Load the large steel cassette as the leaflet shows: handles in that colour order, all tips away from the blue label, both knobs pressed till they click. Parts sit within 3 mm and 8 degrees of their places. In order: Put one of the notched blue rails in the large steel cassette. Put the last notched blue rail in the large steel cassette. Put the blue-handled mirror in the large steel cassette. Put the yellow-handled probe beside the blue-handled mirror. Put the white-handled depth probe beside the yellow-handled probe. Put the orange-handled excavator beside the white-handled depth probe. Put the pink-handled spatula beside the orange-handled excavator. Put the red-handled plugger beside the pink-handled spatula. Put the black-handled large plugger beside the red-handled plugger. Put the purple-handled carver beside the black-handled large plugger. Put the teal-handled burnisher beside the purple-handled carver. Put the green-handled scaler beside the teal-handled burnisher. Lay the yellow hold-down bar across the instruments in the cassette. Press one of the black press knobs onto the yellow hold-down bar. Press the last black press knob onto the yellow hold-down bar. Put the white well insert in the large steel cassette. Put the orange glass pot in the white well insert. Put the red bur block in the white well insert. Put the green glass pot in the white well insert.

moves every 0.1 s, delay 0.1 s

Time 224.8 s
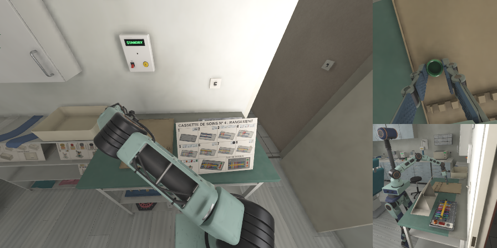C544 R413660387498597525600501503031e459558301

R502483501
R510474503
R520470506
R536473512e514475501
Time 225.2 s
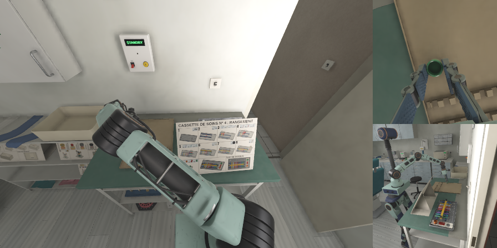C544 R416652388498597526600501503031e462551300

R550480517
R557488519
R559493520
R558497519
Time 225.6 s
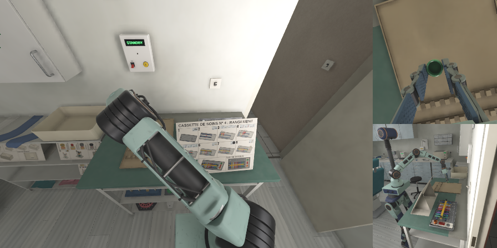C544 R437644395498597526600501503031e471541303

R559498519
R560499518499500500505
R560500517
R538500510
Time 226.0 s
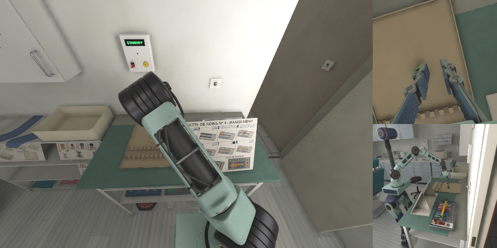C544 R463644403498597525600501503026e483535310

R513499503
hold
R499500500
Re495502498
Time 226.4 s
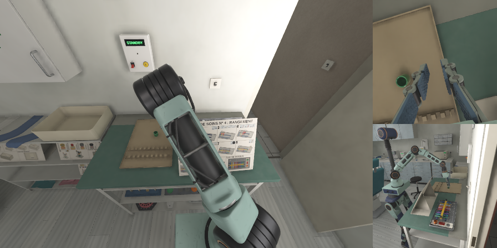C544 R470644405498597525600501503026e485534311

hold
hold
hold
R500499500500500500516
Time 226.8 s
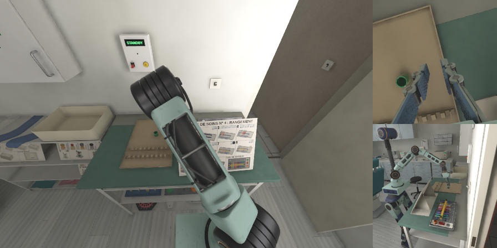C544 R470644405498597525600501503026e484535310

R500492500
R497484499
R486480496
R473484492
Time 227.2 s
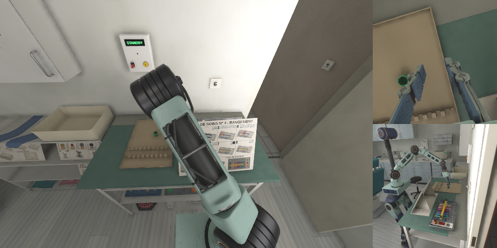C544 R469639404498597525600501503042e484533308

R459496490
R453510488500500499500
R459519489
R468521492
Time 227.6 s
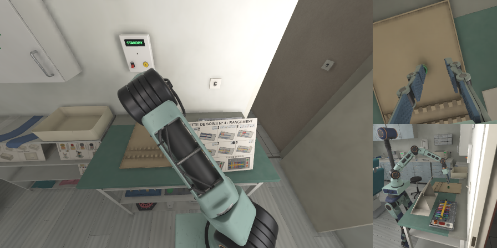C544 R451639400499597525600500503042e476538305

R483519496
R493516498
R498510499
hold
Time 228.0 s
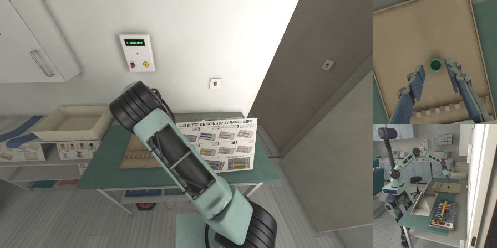C544 R445647398499597525600500503042e473542306

hold
hold
R500505500
R500511500
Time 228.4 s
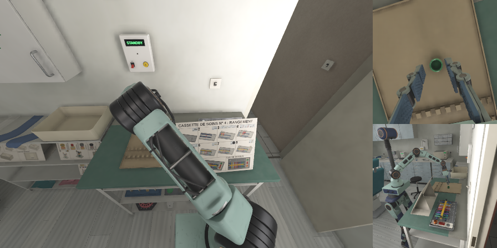C544 R445648398499597525600500503042e473542306

R500517500
R500519500
R500520500
R500518501
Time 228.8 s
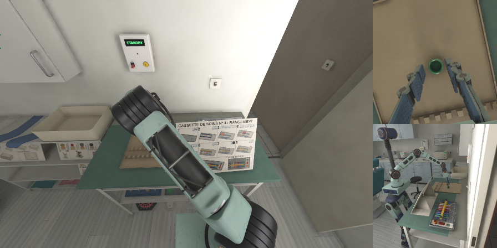C544 R445656398499597525600500503042e472545308

R500515500e495508501
R500510500
R500505500
hold
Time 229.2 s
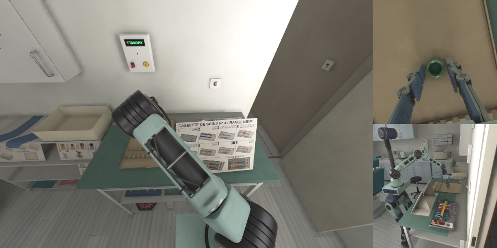C544 R445661398499597525600500503042e470548308

hold
R500500500501500500483
hold
R500500500500500500500
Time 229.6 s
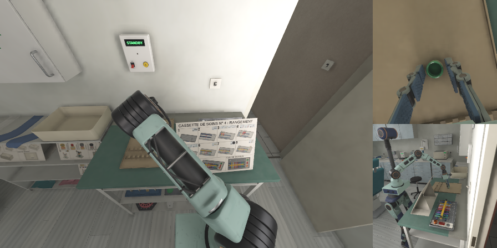C544 R445661398499597526600500503035e470548308

hold
R500500500
hold
R500500500500500500494
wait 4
R500492500
R501483500
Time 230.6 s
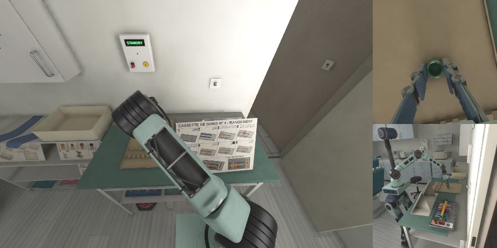C544 R445661398499597525600500503031e470548308

R507473501
R515468503
R531471508
R546478512
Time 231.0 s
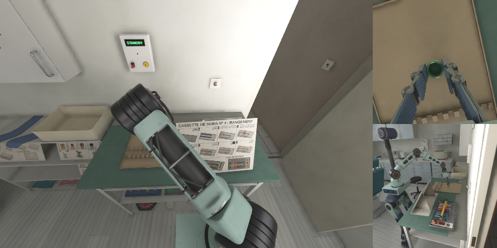C544 R449649399499597526600501504031e476539307

R555488514
R558495514
R559499513e525491512
R560499513e525493512
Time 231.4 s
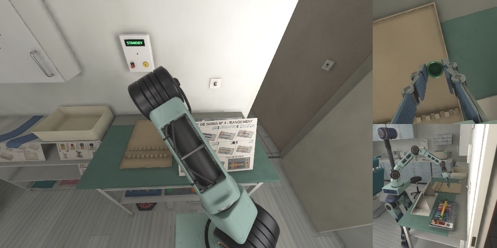C544 R473644405499597526600501503031e487533311

R560499513e527494513
R560499513e528495514
R560500512
R560501512
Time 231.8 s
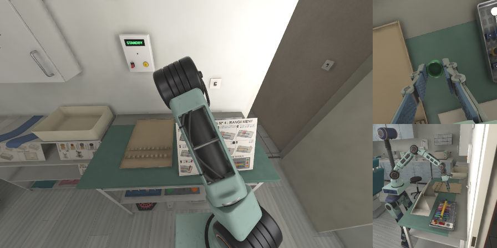C544 R496644410499597525600500503031e496531316

R559501512
R560500512
R559500512
R559501512
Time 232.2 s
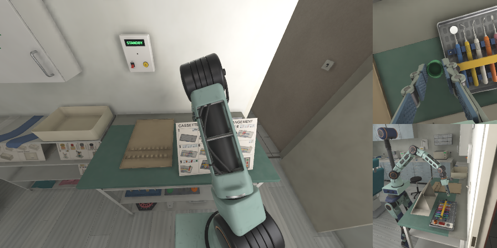C544 R525644415499597525600500503031e513532323

R560502511e529510514
R559500512
R559500512
R559500512
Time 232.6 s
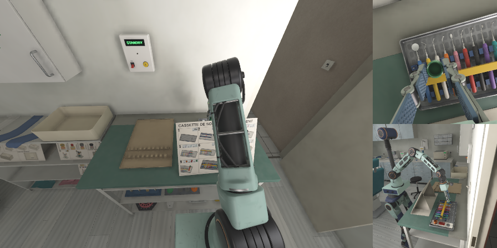C544 R551644420499597525600500503031e527537330

R559501511
R560501512
R560503512
R559504512
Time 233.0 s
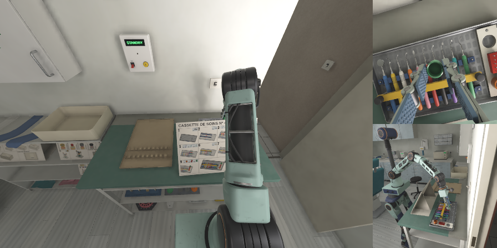C544 R574645425499597525600500503031e539543334

R556507511
R550510510
R539515508
R528518506
